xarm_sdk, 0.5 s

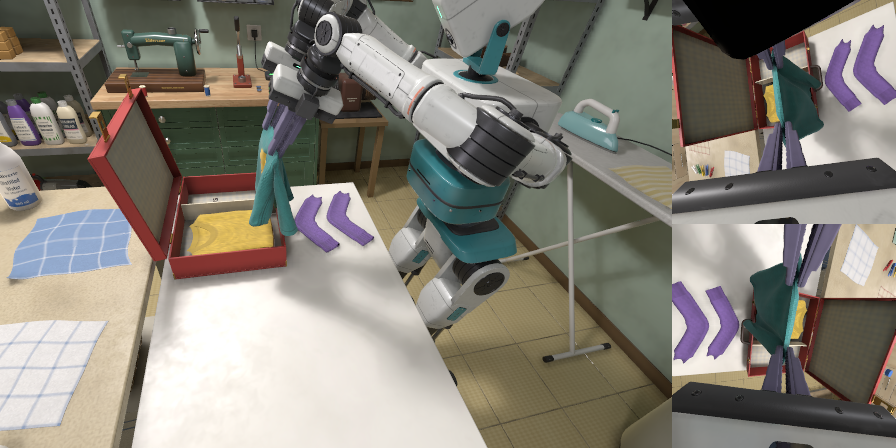R 539 -71 327, 40 -1 -92, 92 -2 40, 7. L 541 56 329, 38 -26 -89, -92 2 -40, 7. Base. Camera 618 729 681, -24 -74 -63, -96 26 7
right.set_servo_cartesian([539.4, -71.4, 326.7, 156.4, 0.0, 88.8])
right.set_gripper_position(44)
left.set_servo_cartesian([541.0, 55.6, 329.1, -155.7, -13.6, -97.2])
left.set_gripper_position(45)
base.move(0.0, 0.0, 0.0)

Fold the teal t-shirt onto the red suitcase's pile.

right.set_servo_cartesian([577.5, -77.5, 330.3, 151.3, 0.1, 88.5])
right.set_gripper_position(47)
left.set_servo_cartesian([580.6, 49.2, 332.5, -150.2, -13.3, -98.7])
left.set_gripper_position(51)
